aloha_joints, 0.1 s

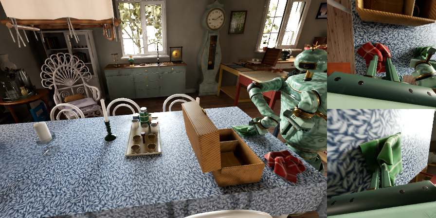R joints 109 -24 -111 80 141 -135 131, 414 59 31, 23 -57 -79, 30 -73 62, 3. L joints 152 91 -107 131 152 -125 95, 386 365 219, 16 -12 -98, 12 -98 14, 22. Torso joints 180. Base. Camera 857 1073 683, 16 -88 -44, -99 -17 -3
[2.660, 1.587, -1.868, 2.289, 2.645, -2.177, 1.658, 0.20, 1.903, -0.415, -1.942, 1.404, 2.454, -2.352, 2.284, 0.03, 0.180, 0.000, 0.000, 0.000]

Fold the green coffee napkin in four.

[2.661, 1.586, -1.867, 2.288, 2.647, -2.179, 1.660, 0.20, 1.905, -0.414, -1.942, 1.407, 2.454, -2.353, 2.286, 0.00, 0.179, 0.000, 0.000, 0.000]
